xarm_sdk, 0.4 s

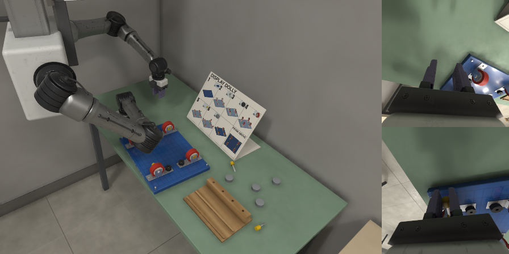R 297 73 69, -1 3 -100, 98 18 0, 17. L 509 210 149, 0 0 -100, 46 -89 0, 36. Base. Camera 114 -1117 1052, 32 70 -63, 93 -37 6
right.set_servo_cartesian([297.3, 72.7, 69.2, -179.8, -2.0, 100.6])
right.set_gripper_position(155)
left.set_servo_cartesian([509.2, 210.0, 149.2, -180.0, 0.1, 27.4])
left.set_gripper_position(326)
base.move(0.0, 0.0, 0.0)

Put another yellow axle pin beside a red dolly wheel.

right.set_servo_cartesian([298.0, 70.5, 66.0, -179.8, -1.9, 100.7])
right.set_gripper_position(74)
left.set_servo_cartesian([509.5, 210.0, 149.3, -180.0, 0.0, 27.4])
base.move(-0.1, 0.0, 0.0)
